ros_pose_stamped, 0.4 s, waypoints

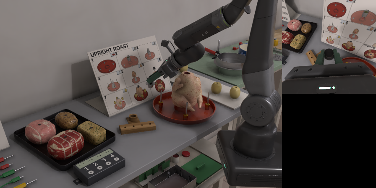R 450 -244 188, 71 -22 -67, -29 -96 0, 29. Camera 485 1054 763, 0 -89 -45, -100 -2 2
pose: {position: {x: 0.4504, y: -0.2438, z: 0.1883}, orientation: {x: 0.904, y: -0.137, z: 0.400, w: 0.059}}
gripper: {position: 0.0288}

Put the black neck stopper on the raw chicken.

pose: {position: {x: 0.3275, y: -0.3041, z: 0.2434}, orientation: {x: 0.889, y: -0.214, z: 0.393, w: 0.092}}
gripper: {position: 0.0224}
